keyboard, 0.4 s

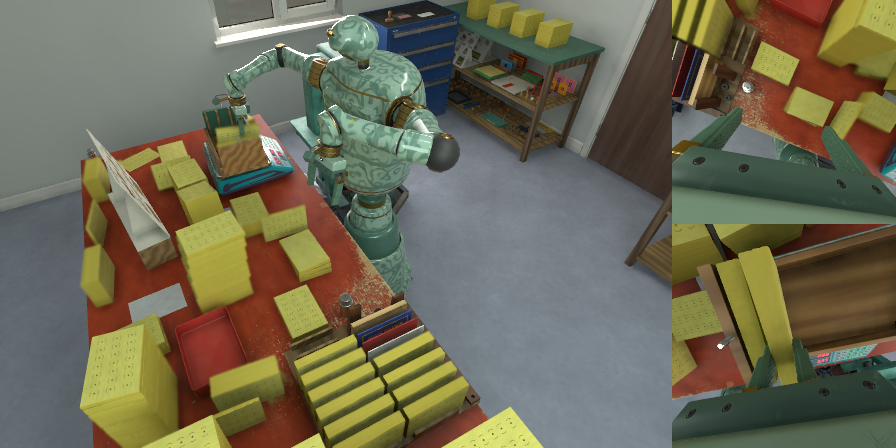R -443 880 1557, -8 100 -4, -40 0 91, 24. L -70 743 945, -20 97 -15, -61 0 79, 110. Base. Camera 1156, -3 68 73, 100 4 0

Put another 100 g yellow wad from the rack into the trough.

R> a10 f22 s4 k2 l7 x3
